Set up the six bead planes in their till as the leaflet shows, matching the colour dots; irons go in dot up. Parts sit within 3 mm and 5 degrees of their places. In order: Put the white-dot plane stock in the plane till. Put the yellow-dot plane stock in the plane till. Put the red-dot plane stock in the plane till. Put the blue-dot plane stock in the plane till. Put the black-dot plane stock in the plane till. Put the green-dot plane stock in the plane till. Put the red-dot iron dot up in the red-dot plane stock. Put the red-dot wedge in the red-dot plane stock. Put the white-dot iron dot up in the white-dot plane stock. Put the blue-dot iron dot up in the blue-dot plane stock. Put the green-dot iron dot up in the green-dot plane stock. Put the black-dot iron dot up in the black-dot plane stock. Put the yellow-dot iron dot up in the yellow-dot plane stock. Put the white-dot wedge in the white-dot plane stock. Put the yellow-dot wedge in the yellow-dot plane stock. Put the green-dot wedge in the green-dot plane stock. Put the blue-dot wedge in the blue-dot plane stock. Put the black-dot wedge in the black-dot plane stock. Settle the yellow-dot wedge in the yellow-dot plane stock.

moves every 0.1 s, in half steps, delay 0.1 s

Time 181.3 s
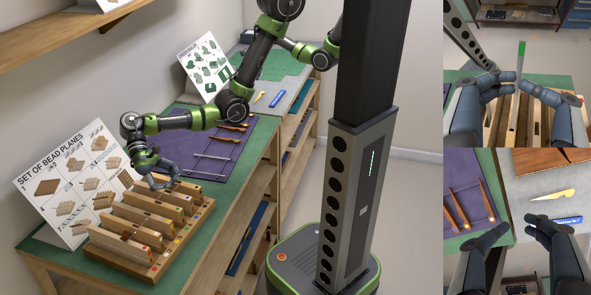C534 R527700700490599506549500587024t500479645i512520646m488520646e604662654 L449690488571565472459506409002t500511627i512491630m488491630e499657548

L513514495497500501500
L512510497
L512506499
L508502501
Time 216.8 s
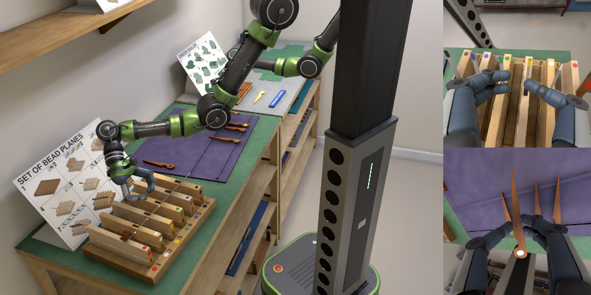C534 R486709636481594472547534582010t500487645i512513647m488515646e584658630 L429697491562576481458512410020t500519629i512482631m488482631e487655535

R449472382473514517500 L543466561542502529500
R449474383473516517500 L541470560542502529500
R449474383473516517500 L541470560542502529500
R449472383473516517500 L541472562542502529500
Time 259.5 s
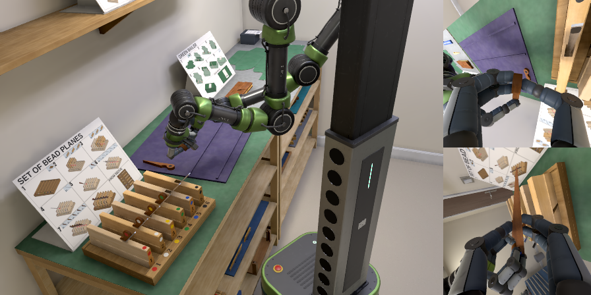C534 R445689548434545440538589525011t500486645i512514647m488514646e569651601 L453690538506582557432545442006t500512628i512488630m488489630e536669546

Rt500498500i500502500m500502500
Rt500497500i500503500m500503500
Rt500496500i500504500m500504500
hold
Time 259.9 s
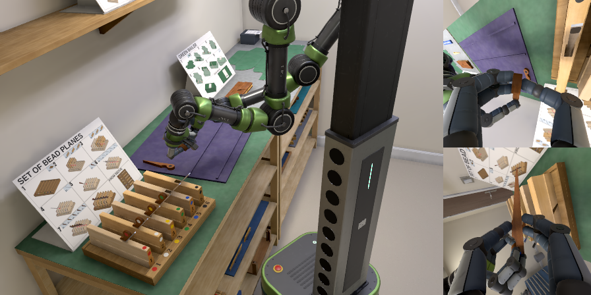C534 R445689548434545440538589525017t500483645i512516647m488517646e569651601 L453690538506582557432545442006t500512628i512489630m488489630e536669546

Ri500503500
hold
Rt500499500m500501500
Rt500499500
Rt500499500
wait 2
R507496503 L501498494498500499500
R525484522502498501500 L491500472487498494500
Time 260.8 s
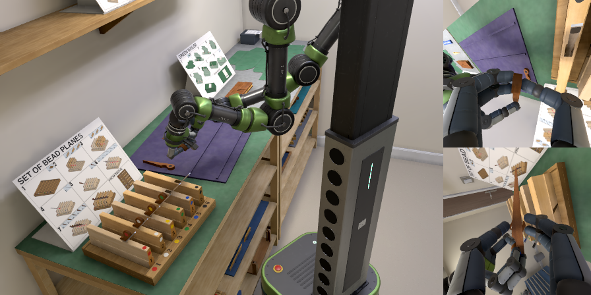C534 R445689548434545440538589525024t500479645i512520647m488520647e569651601 L453690538506582556432545442006t500512628i512489630m488489630e536669546

R547472547503498499500 L483500444475496487500
R563472576509498495500 L487490425457492479500
R570482594514496493500 L498476416443490471500
R571494608520494489500 L506464413432488466500
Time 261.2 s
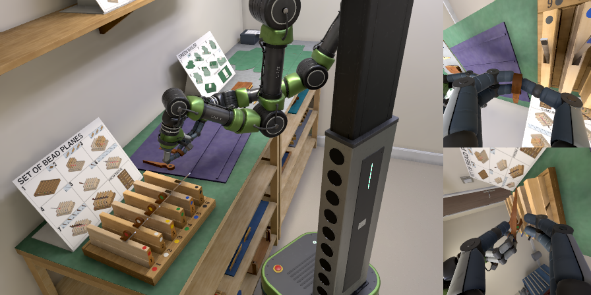C534 R454685560436550441540587530024t500479645i512520647m488520647e582659607 L451689525514592537440538430006t500512628i512489630m488489630e527669543

R566506612524494486500 L508462412430488465500
R563510615524494484500 L507464414430488465500
R561514614524492484500 L508472418434490467500
R562514612524492484500 L506498437449492473500
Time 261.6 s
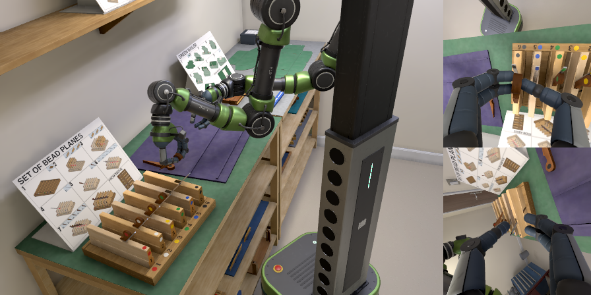C534 R464686578442561446545579542024t500479645i512520647m488520647e590663612 L452684511530595504450520416006t500512628i512489630m488489630e519668542

R562514612527492483500 L505524459466494483500
R564512613527492483500 L505528478482498492500
R564512613527492483500 L504516491
R564512613524492484500
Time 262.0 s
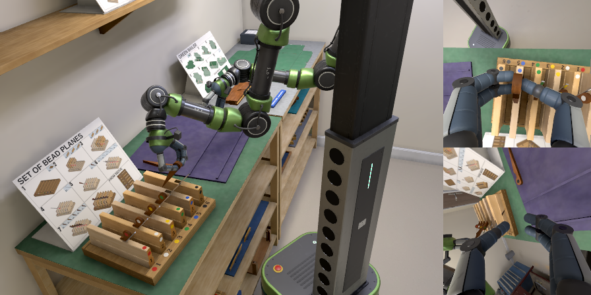C534 R475689598451574454550567555024t500479645i512520647m488520647e596665616 L452686504540591487455507411006t500512628i512489630m488489630e517667542

R561512614524492484500
R561514614526490485500
R560514612527490483500
R560514612527490483500
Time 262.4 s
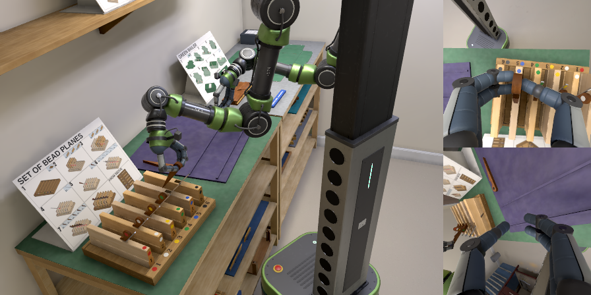C534 R488692621461586466552551568024t500479645i512520647m488520647e598665621 L452687503540591486454507411006t500512628i512489630m488489630e517667542

R562512612527492483500
R562512612526492485500
R562512612526492485500 Lt500489494m500511494
R560514612526490485500
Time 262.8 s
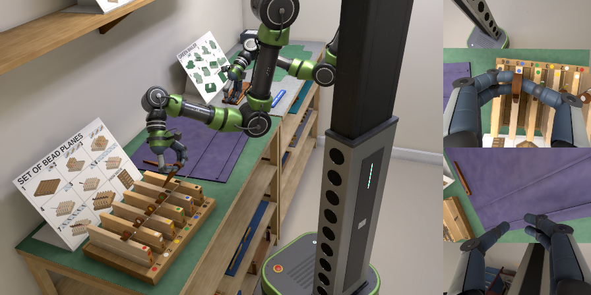C534 R499695642471593479554534577024t500479645i512520647m488520647e599664626 L452687503540591486454507411006t500512628i512489630m488489630e517667542

R559512614527490483500
R560514612527492483500
R560512612527492483500
R559512609524492484500
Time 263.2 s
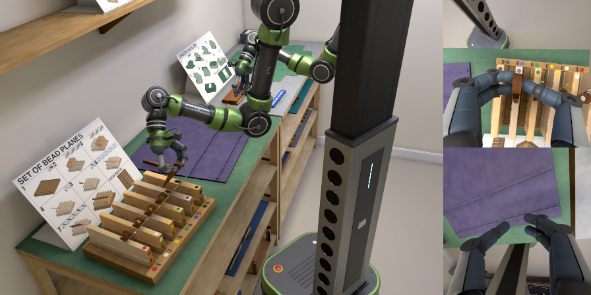C534 R508697660480598491552519583024t500479645i512520647m488520647e598663630 L452687503540591486454507411006t500512629i512489630m488489630e517667542

R557512604524492486500
R547510586521494487500
R537508564516496489500
R523504536
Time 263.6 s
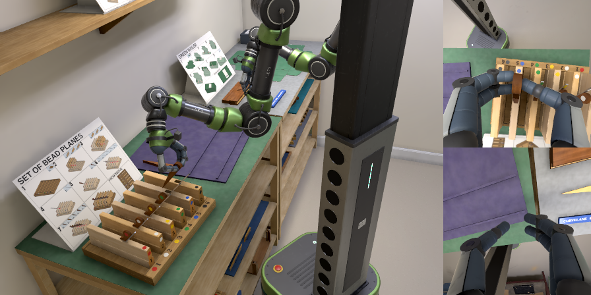C534 R518700679489599504549502587024t500479645i512520647m488520647e597662636 L453687504540591486454507411006t500512629i512489630m488489630e517667542

hold
hold
R503498499502500501500
hold
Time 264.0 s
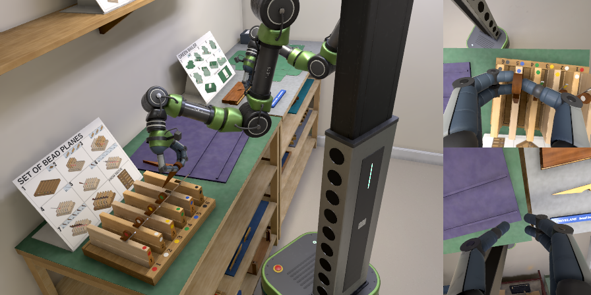C534 R519700681490599506549500587024t500479645i512520647m488520647e597662636 L452687503540591486454507411006t500512629i512489630m488489630e517667542

hold
L512506497
L521512492
L526516490
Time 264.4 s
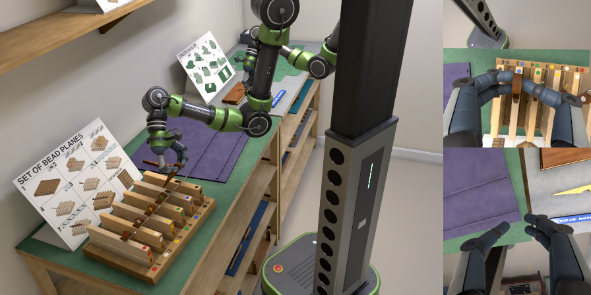C534 R519700681490599506549500587024t500479645i512520647m488520647e597662636 L454688503540591486454507411006t500512629i512489630m488489630e518667542

L525514489502498501500
L520512489
L515508491
L508504492
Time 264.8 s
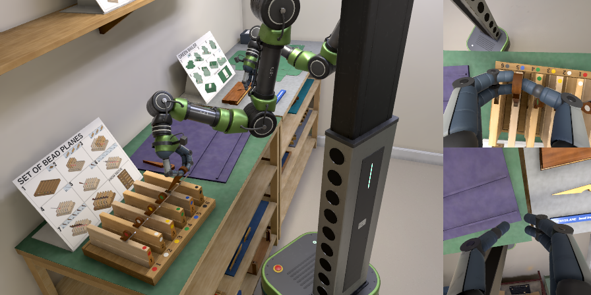C534 R519700681490599506549500587024t500479645i512520647m488520647e597662636 L457690501540591487455507411006t500512629i512489630m488489630e522668542

R502498501 L505502493
L502502495
L503504497
L502506501
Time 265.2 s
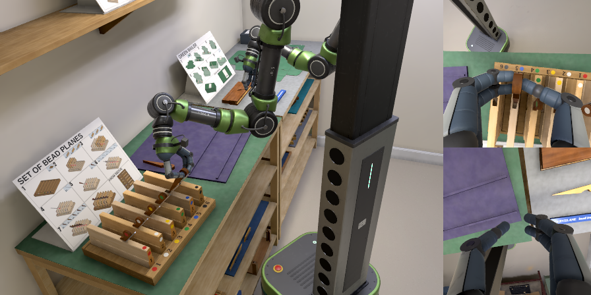C534 R519700681490599506549500587024t500479645i512520647m488520647e597662636 L457691500540591487455507411006t500512629i512489630m488489630e522668542

L503508503
hold
L504502502
hold
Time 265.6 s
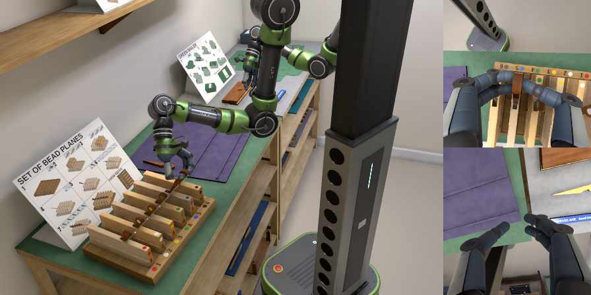C534 R519700681490599506549500587024t500479645i512520647m488520647e597662636 L457692501540591487455507411006t500512629i512489630m488489630e522668543

hold
L496510505t500492496i500507496m500508495
L488522508t500494497i500506497m500507496
L476536514499502502500t500495498i500505498m500506497
L470544518t500496498i500504498m500505497
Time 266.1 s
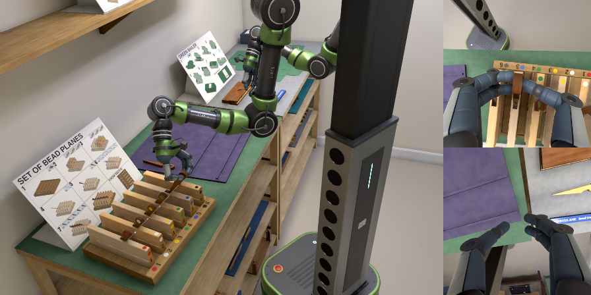C534 R519700681490599506549500587024t500479645i512520647m488520647e597662636 L455696502540591487455507411007t500513629i512489630m488489630e522668543

L465550520497504503500t500496499i500503499m500504498
L463552521t500497499m500503498
L468548519497504501500
L473540517499502502500t500497499i500502499
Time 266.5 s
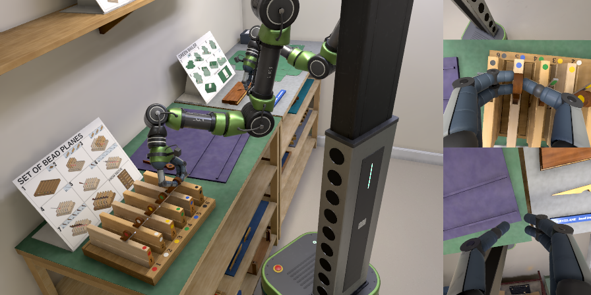C534 R519700681490599506549500587024t500479645i512520647m488520647e597662636 L449704505539591485453505412008t500514630i512488630m488489630e520668543

L482530512
L488520508m500503499
L493514506
L497510503m500502499
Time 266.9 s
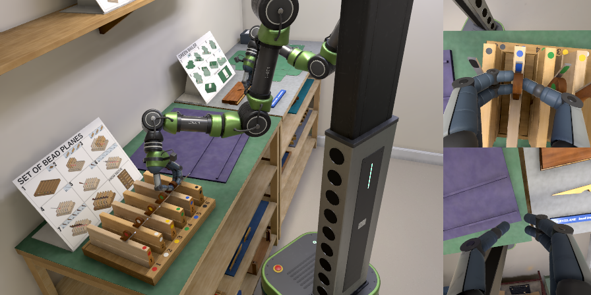C534 R519700681490599506549500587024t500479645i512520647m488520647e597662636 L445709507539591484453505412008t500514630i512488630m488489630e517667543

hold
L499504502
hold
hold
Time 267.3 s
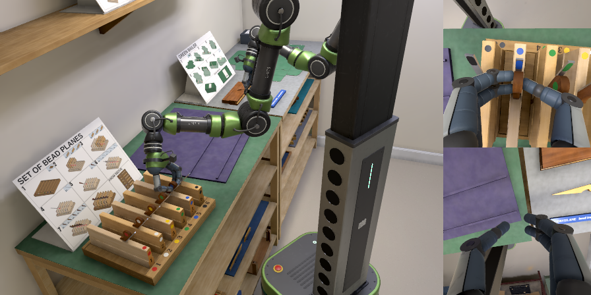C534 R519700681490599506549500587024t500479645i512520647m488520647e597662636 L444710508538591484453505412008t500514630i512488630m488489630e516667543

hold
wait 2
L503500499t500496498m500503499
L500502500t500495497i500503498
Lm500504498
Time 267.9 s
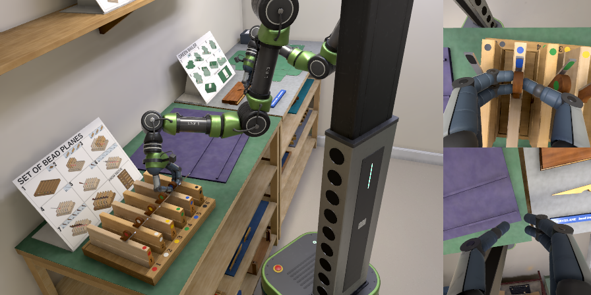C534 R519700681490599506549500587024t500479645i512520647m488520647e597662636 L444711508538591484452505412008t500514630i512488630m488488630e516667543

hold
L502500501
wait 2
L508502497t500492495i500506497m500506497
L511504494t500488492i500509495m500509495
L513504495t500487492i500510495m500510495
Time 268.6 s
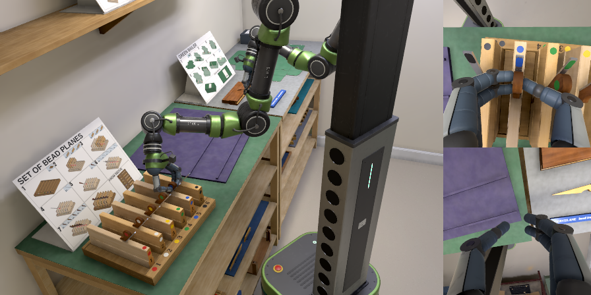C534 R519700681490599506549500587024t500479645i512520647m488520647e597662636 L444711508538591484452505412007t500513629i512488630m488489630e516667543

Lt500491495i500507497m500507497
Lt500497498i500502499m500503499
Lt500501500i500499500m500499500
Lt500502500i500498500m500497500
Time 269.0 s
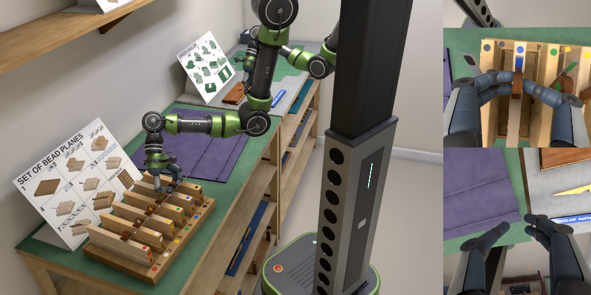C534 R519700681490599506549500587024t500479645i512520647m488520647e597662636 L444711508538591484452505412007t500513629i512488629m488489629e517667543

Lt500503500i500496500m500496500
L505502498t500503500
hold
hold
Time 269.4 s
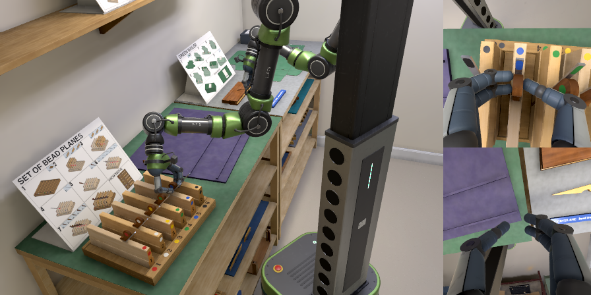C534 R519700681490599506549500587024t500479645i512520647m488520647e597662636 L445712507538591484452505412014t500517629i512485629m488485629e518667543

Lt500501500
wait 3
L500494500
L491468505502500501500
L484438512505502502500t500505500i500495500m500495500
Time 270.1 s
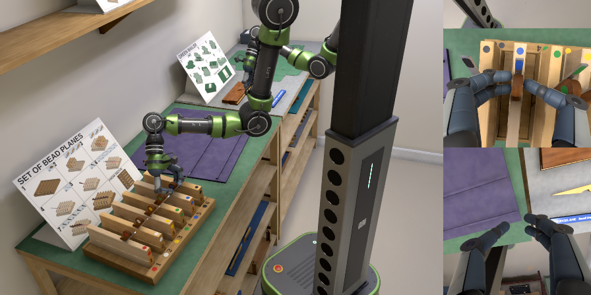C534 R519700681490599506549500587024t500479645i512520647m488520647e597662636 L445711507538591484452505412016t500518629i512484629m488485629e517667543

L490412524519504513500i500495501m500494501
L504402535534508522500i500495501
L522402540547510532500
L532408542555512535500
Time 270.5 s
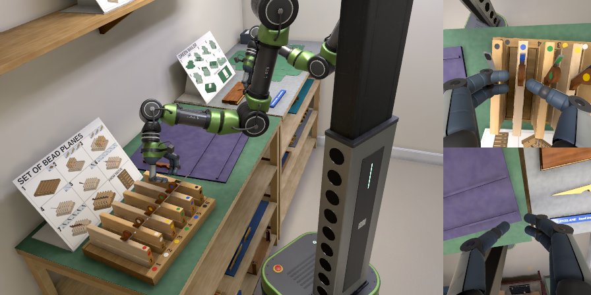C534 R519700681490599506549500587024t500479645i512520647m488520647e597662636 L443697512530595495449512415026t500523629i512479630m488479630e518667543

L538412543557512538500
L537416545558512537500
L535420544556512536500
L532426541555512533500
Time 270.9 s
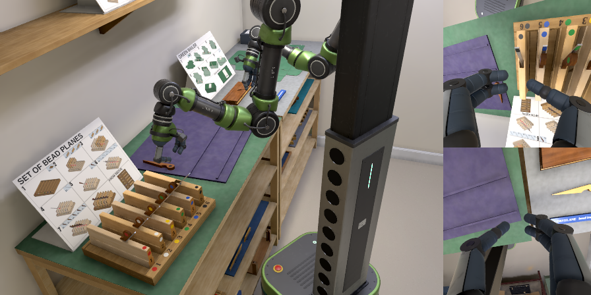C534 R519700681490599506549500587024t500479645i512520647m488520647e597662636 L448681521508596527438526426027t500523629i512479630m488479630e525668542

L527438534546510529500
L522452525534506522500
L513470515520504513500
L508486506
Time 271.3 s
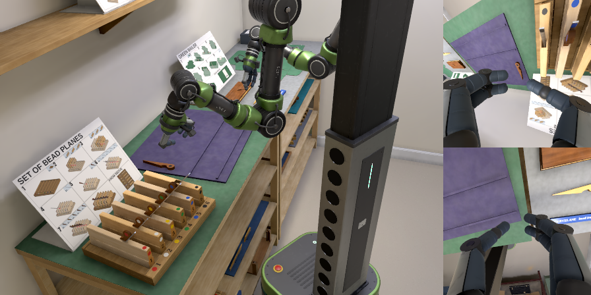C534 R519700681490599506549500587024t500479645i512520647m488520647e597662636 L452671527495586551430533437027t500523629i512479630m488479630e528669542

hold
hold
hold
hold
hold
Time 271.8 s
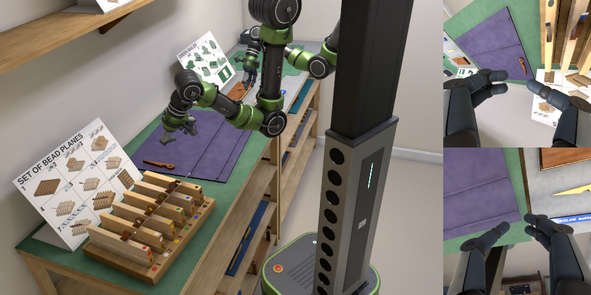C534 R519700681490599506549500587024t500479645i512520647m488520647e597662636 L452670528494585553429534439027t500523629i512479630m488479630e529669542

L503500497
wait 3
B500501501
B499504509
B497509523
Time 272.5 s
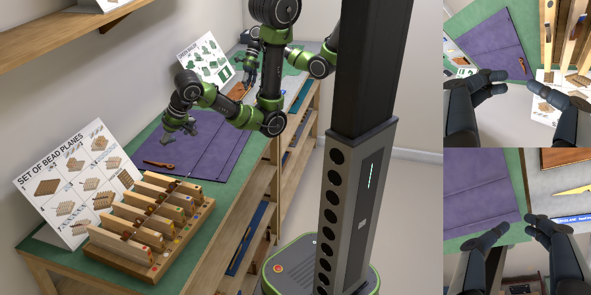C534 R518700680489599506548500588024t500479645i512520647m488520647e595662636 L453670526494585553429533438027t500523629i512479630m488479630e528669541

B495515539
B493520552
B492525563
L497502492 B491527569
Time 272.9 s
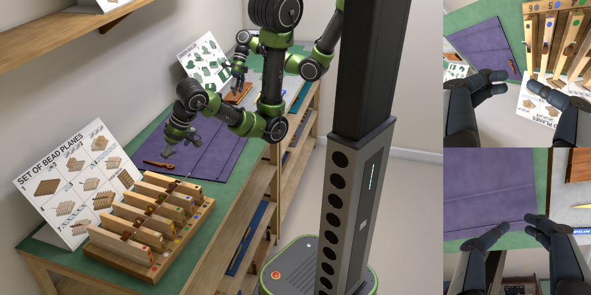C534 R497700661489599504535500594024t500479645i512520647m488520647e580662628 L455670500486585551439533428027t500523629i512479630m488479630e528669525

B490528571
B490526568
B492524561
B493519551
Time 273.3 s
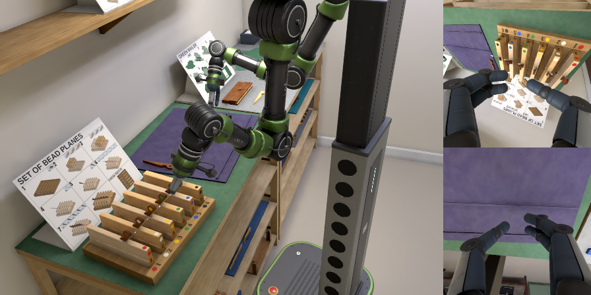C534 R475700633488599503518499598024t500479645i512520647m488520647e565662618 L462671466478585548453534419027t500523629i512479630m488479630e529669508

B495514537
B497507520
B500504510
B501506515
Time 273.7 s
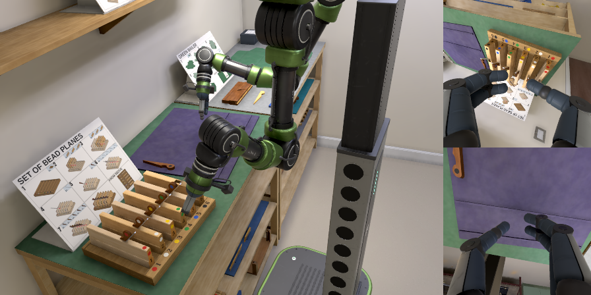C534 R466700617488599502508499600024t500479645i512520647m488520647e555662609 L469670450473585546461534415027t500523629i512479630m488479630e532669495

B502511529
B502517545
B502523557
B502527566
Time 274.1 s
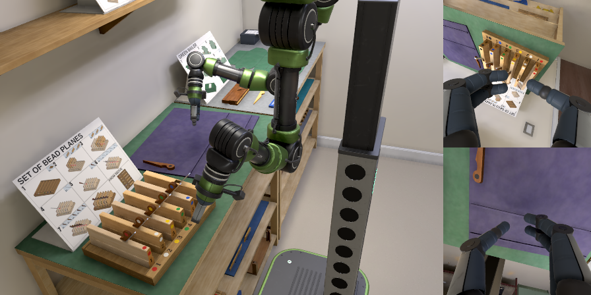C534 R456700603488599499499500600024t500479645i512520647m488520647e547662604 L475669437468585542469533411027t500523629i512479630m488479630e533669488

B502529571
B502529571
B502526567
B502523559
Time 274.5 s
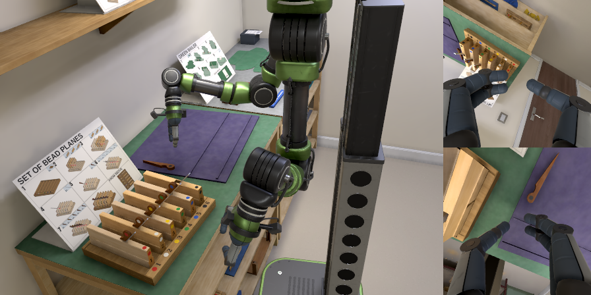C534 R438700559488599498476499597024t500479645i512520647m488520647e525662580 L495671402460585535490534406027t500523629i512479630m488479630e540669465

B502518548
B502513534
B501507518
hold
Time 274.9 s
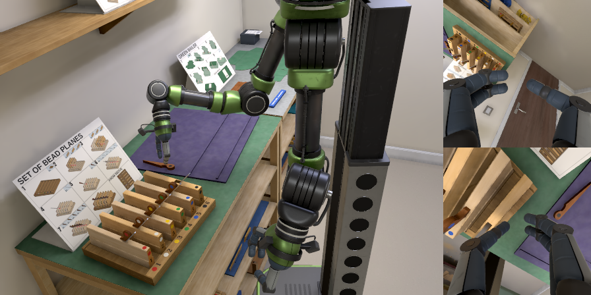C534 R433700539489599497465499594024t500479645i512520647m488520647e518662569 L507670389456585530500534406027t500523629i512479630m488479630e545669457

hold
hold
hold
hold
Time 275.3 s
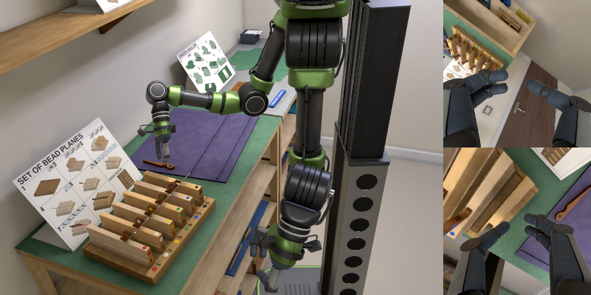C534 R433700540489599496466500594024t500479645i512520647m488520647e518662569 L507670390456585530500533406027t500523629i512479630m488479630e545669457

hold
Rt500496501i500504501m500504501
Rt500482504i500518503m500518504
Rt500465505i500534504m500537504
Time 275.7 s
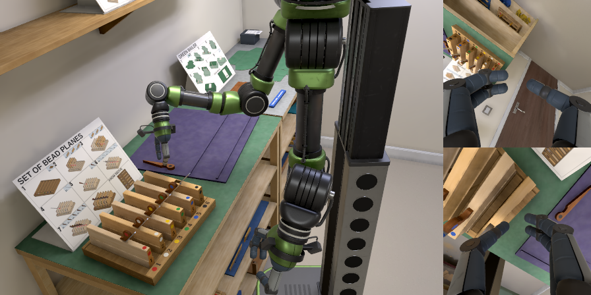C534 R433700539489599496466500594034t500474647i512525648m488525648e518662569 L506670389456585530500534406027t500523629i512479630m488479630e545669457

Rt500456500i500541500m500542500
Rt500466497i500537496m500537496 L503498503
Rt500478495i500524495
Ri500513497m500511497
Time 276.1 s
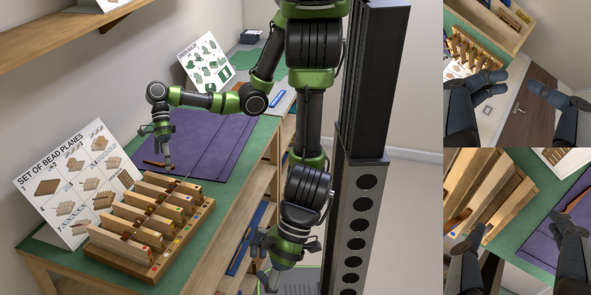C534 R433700540489599496466500594122t500430647i512569648m488570648e518662569 L506670389456585530500534406027t500523629i512479630m488479630e545669457

hold
Rt500499499i500500499m500501499
R500502509500502500500t500508500i500490500m500492500
R497506516500506500500t500511500i500488500m500488500
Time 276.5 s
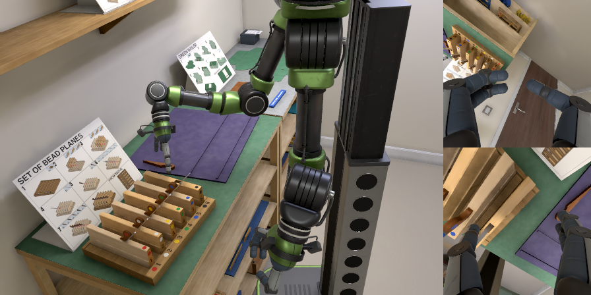C534 R433700540489599496466500594126t500428646i512570647m488571647e518662569 L506670389456585530500534406027t500523629i512479630m488479630e545669457

R493512525501510498500t500511500i500488500m500489500
R491516531501514498500t500510499i500489499m500490499
R488518536501516498500t500510500i500489500m500489500
R486520542501518498500t500511500i500488500m500489500
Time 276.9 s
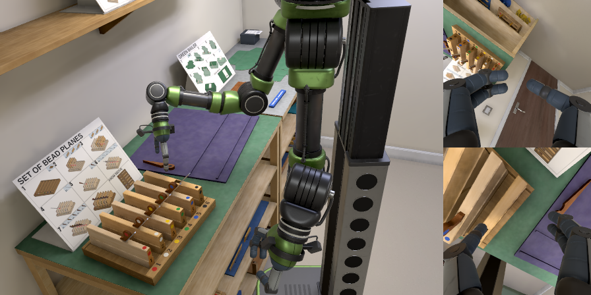C534 R431703545490599498473500596096t500442646i512555646m488556647e517661571 L506670389456585530500534406027t500523629i512479630m488479630e545669457

R487522545502518496500t500512500i500487498m500488500
R486522546502520496500t500511498i500488494m500489496
R486524546500520496500t500511493i500487488m500488491
R484524546501520498500t500512487i500488486m500487485
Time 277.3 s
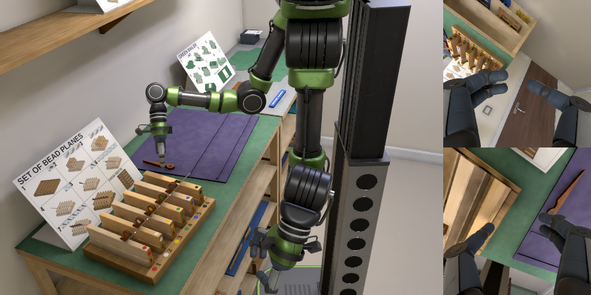C534 R429707552492600499485500599067t500456644i512539641m488541643e516661573 L506670389456585530500534406027t500523629i512479630m488479630e545669457

R484524546501520498500t500512486i500489490m500488488
R484524546502520496500t500511490i500490495m500489492
R484522546502520496500t500511495i500490498m500490497
R484522546502520496500t500510498i500494499m500494499
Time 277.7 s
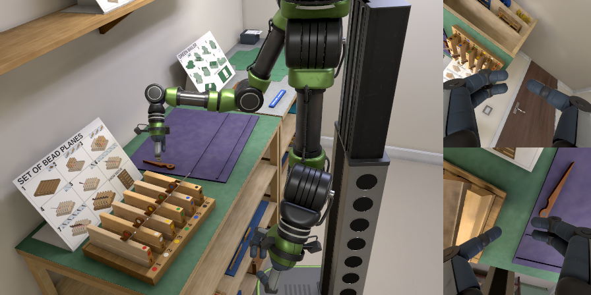C534 R426711559494600500495499600041t500469630i512527631m488528631e515661575 L506670389456585530500534406027t500523629i512479630m488479630e545669457

R484522546501520498500t500506500i500496500m500495500
R486524546501520498500t500501500i500499500m500499500
R486524546501520498500t500502498i500497499m500497499
R484524546502520496500t500501500i500499500m500499500
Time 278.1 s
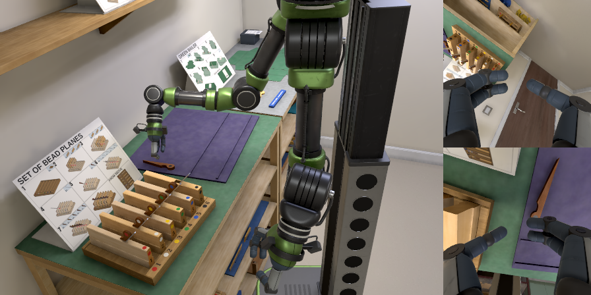C534 R422716568496600502509499600029t500476629i512522630m488523630e512659578 L506670389456585530500534406027t500523629i512479630m488479630e545669457

R484522546502520496500t500503499i500498499m500498499
R484522546502520496500t500505498i500497499m500497499
R485524544501518498500t500506497i500496498m500496498
R485524544501518498500t500499501i500501501m500500501
